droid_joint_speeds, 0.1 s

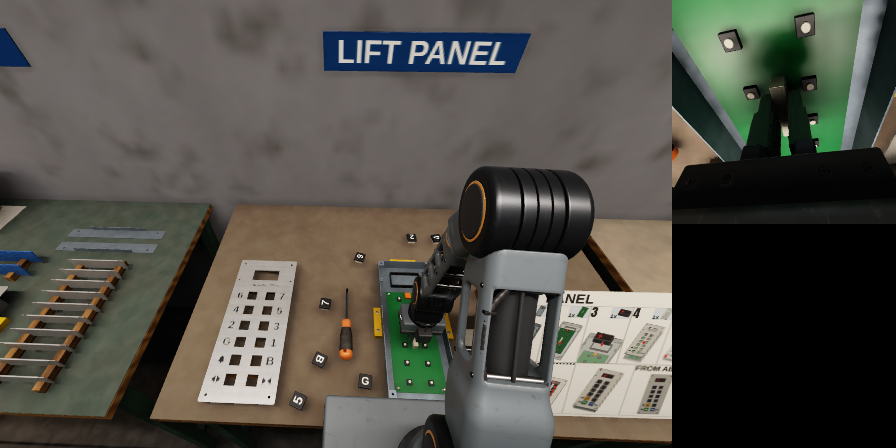R joints 3 31 138 1 10 -4, 351 -16 30, 1 0 -100, 1 -100 0, 12. Torso joints 579. Base. Camera 21 170 758, 70 3 -72, 4 -100 0

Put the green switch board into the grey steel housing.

[0.00, 0.00, 0.00, 0.00, 0.00, 0.00, 0.72, 0.000, 0.000, 0.000, 0.00]
